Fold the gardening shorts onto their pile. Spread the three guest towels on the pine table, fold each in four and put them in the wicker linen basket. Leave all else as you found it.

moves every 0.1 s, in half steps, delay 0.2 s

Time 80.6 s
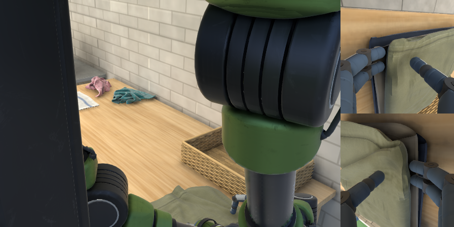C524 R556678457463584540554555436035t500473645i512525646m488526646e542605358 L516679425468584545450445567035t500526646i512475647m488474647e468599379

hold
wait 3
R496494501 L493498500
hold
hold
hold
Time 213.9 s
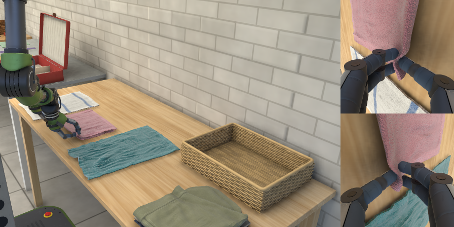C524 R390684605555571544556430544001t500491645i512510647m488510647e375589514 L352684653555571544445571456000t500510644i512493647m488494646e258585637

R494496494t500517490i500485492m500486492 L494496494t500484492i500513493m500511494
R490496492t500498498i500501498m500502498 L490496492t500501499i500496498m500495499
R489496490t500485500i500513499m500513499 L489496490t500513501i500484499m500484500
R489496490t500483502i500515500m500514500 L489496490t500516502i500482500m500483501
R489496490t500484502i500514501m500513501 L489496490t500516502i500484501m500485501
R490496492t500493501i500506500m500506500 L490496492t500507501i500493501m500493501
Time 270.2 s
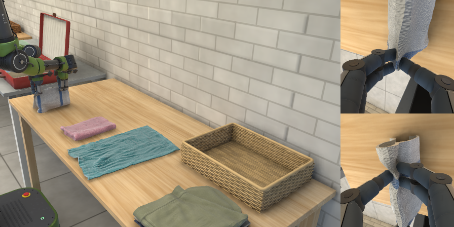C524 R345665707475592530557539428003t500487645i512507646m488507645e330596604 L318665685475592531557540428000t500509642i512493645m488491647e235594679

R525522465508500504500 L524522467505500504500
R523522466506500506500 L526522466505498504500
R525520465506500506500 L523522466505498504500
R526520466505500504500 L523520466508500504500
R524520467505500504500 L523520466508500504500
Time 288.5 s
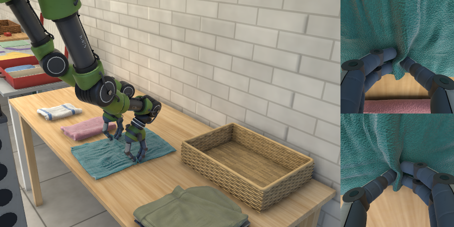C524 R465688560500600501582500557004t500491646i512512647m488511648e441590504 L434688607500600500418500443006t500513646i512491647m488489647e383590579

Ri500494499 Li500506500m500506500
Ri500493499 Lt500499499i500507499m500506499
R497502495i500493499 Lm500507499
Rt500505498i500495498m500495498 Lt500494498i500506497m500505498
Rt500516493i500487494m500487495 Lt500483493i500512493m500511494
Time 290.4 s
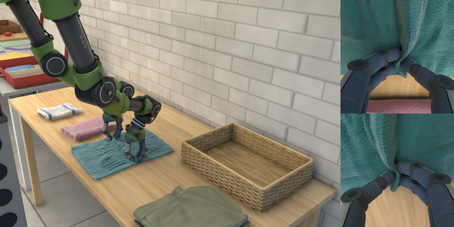C524 R465688560501600501582499558000t500492645i512507647m488509646e440591503 L434688607502600501418502442000t500511645i512497646m488496646e380591577

R501460497512496490500 L499458498510492482500
R503456501514496488500 L500454500510492479500
R506452501516498487500 L501452502511494481500
R509450503516498487500 L504450502511496481500
R511450505517500486500 L508450504511496483500
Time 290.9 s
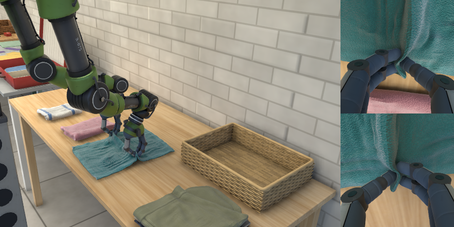C524 R466680560507599508580489560000t500492645i512508647m488509646e434594494 L434680607514599508423516438000t500511645i512497646m488496646e368595571

R514450507516500485500 L509450506511498483500
R518450510515500486500 L514450510512498485500
R522452512512498485500 L516450513510500486500
R524452515512498485500 L519452514511500488500
R525454517510498486500 L520454516510500489500
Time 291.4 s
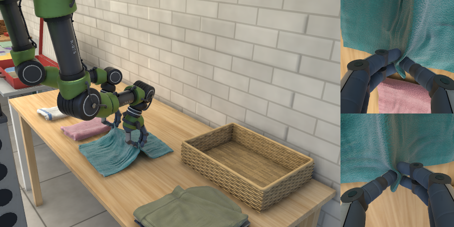C524 R469670562517597520578475558000t500492644i512508647m488509646e430595487 L437670609526595517427530439000t500511644i512497646m488495646e362596567

R526454519510500486500 L523454516511500488500t500475486
R529452519510500486500 L524452518510500489500
R529452519509500485500 L524452518510500489500
R529452519509498485500 L523452516511500491500
R526452519507498486500 L521452517512500490500
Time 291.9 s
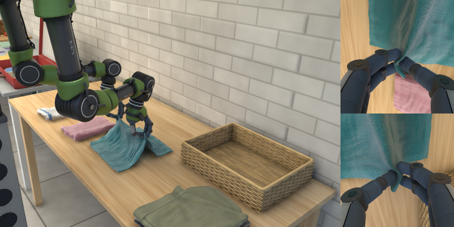C524 R475661566526593527574463556000t500492644i512508647m488509647e430595487 L442661613534591523430541441000t500511644i512497646m488495646e361596566

R526450519509500485500 L523450516511502488500
R526446519510500486500 L521446517511502488500
R529444519512500485500 L524442518511500488500
R532440520512500485500 L524440518511500488500
R532440520511500483500 L525438520511500488500
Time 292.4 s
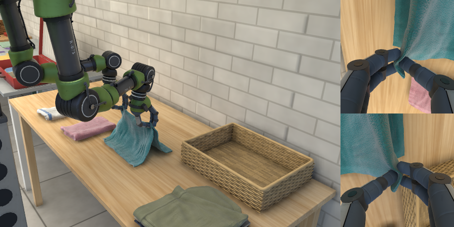C524 R482650571536587533569452554000t500493644i512508647m488509647e430595487 L447650617541586530433550446000t500511644i512497646m488495646e361596566

R529440519509502485500 L525440520511500488500
R526444519507502486500 L524444518511500488500
R524448518508502487500 L520450516510498489500
R520458513507502488500 L515460512508498490500
R514470507 L510470508
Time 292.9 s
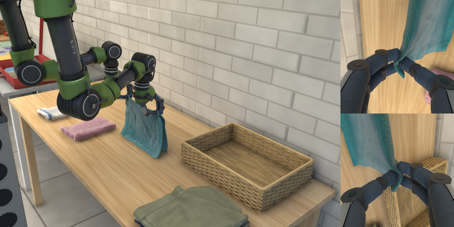C524 R489639575545581538564441550000t500493644i512508647m488510647e431595489 L452638621548580536438560450000t500511644i512497646m488495646e363596567

R502486499503500493500 L499486498505500497500
R489502490 L489500490
R474518479499500498500 L474518479501500502500
R463528469497500499500 L463528469499500503500
R458532465 L458534465
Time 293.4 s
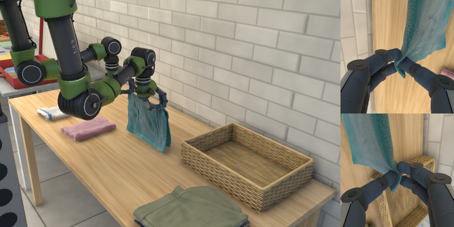C524 R490635576549577540561436548000t500493644i512508647m488510647e430595487 L453635622550577540440564452000t500511644i512497646m488495647e361596566

R459534467497498499500 L459534467
R463534469 L461532470
R466534470500500500500 L464532471
R466532470502500499500 L464532471
R464532471 L464534471
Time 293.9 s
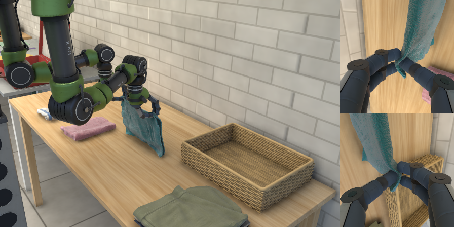C524 R482642570549578539560437549000t500493644i512508647m488510647e425596479 L445642616550577539440563451000t500511644i512497646m488495647e352596561

R464532471 L464532471502500499500
R464532471502500499500 L464534471
R464534471 L464532471
R466534470502500499500 L464534471502500499500
R467534471 L465534473
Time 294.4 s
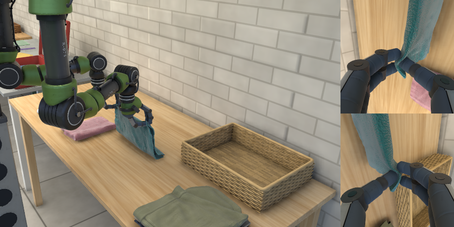C524 R475650564550577540560436549000t500493644i512508647m488510647e421596471 L438650610550577540440564452000t500511644i512497646m488495647e343595557

R466532470502500499500 L465534473
R464532471 L465532473501500497500
R464534471501502497500 L464532471
R464532471 L464532471502500499500
R466532470501500497500 L464532471502500499500
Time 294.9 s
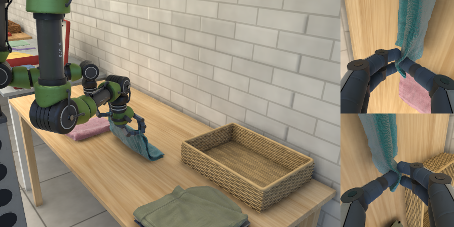C524 R469657558550577540559436548000t500493644i512508647m488510647e419595465 L432657605550576540440564452000t500511644i512497646m488495647e337594554

R466530470 L464532471
R464532471503500498500 L464530471503500498500
R464532471 L463532469
R463532469501502497500 L461530470503498498500
R463530469501500497500 L461530470
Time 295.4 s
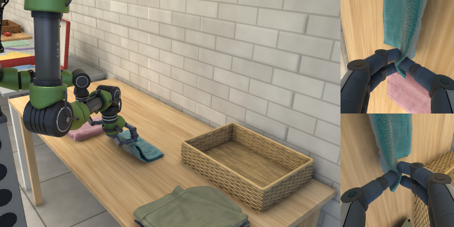C524 R461665552552575541558434547000t500493644i512508647m488510647e418594456 L424665598551575542441566453000t500511644i512497646m488495647e327592551

R463530469501500497500 L462530472503500498500
R464530471503500498500 L464532471
R466532470 L464532471502500496500
R465532468502500496500 L464530471
R464530471 L464530471
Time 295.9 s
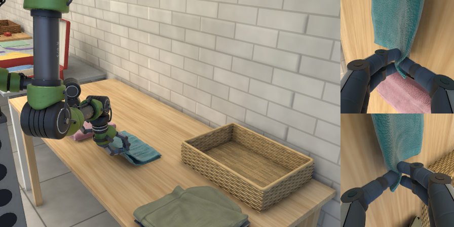C524 R453672546554574541557432546000t500493644i512508647m488510647e420592449 L416672592552574543442568454000t500511644i512497647m488495647e319589551

R464528471 L464528471502500499500
R467526471502498499500 L465526473
R469524475 L467526476501502497500
R472524475504498499500 L471524478501502497500
R475520480 L475520480
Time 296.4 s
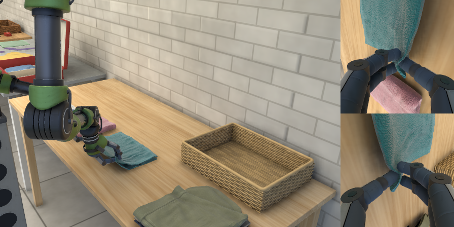C524 R446678540555572542556431546000t500493644i512508647m488510647e424591445 L409679586553572544443569455000t500511644i512497647m488495647e313587554

R480516480 L478516481501500497500
R483512485 L481512486501500497500
R487510487 L485510488
R490506492
hold
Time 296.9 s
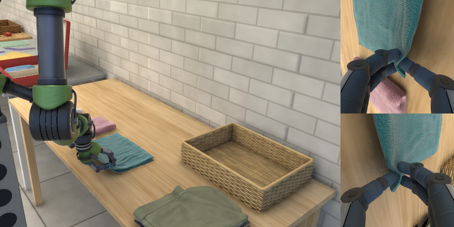C524 R441683536555571544555430545000t500493644i512508647m488510647e428590444 L404683583555571544445570455000t500511644i512497647m488495647e310585557

hold
hold
R498498497t500523486 L495498496t500476487
R494496494t500514492i500486492m500487493 L493496493t500484492i500511493m500511493
R490496492t500496499i500503498m500502498 L490496492t500501498i500494498m500494498
R489496490t500483502i500514500m500513500 L490496492t500513501i500481500m500483500
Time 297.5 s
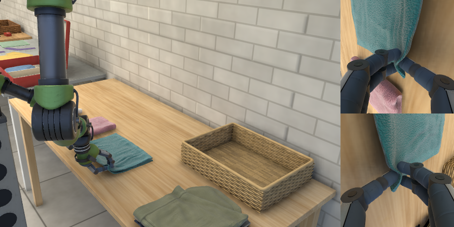C524 R440684535555571544555430545000t500493644i512508647m488510647e428590443 L403684582555571544445570455000t500511644i512497647m488495647e309585558

R489496490t500481502i500516500m500515500 L490496492t500516502i500480500m500481500
R490494492t500482502i500515500m500514500 L490494492t500516503i500481501m500483501
R490494492t500493501i500507500m500506500 L490494492t500507501i500492500m500492500
R490494492t500499500i500502500 L489494490t500501500i500498500m500498500
R484490487498500501500i500499500 L484490487497500502500
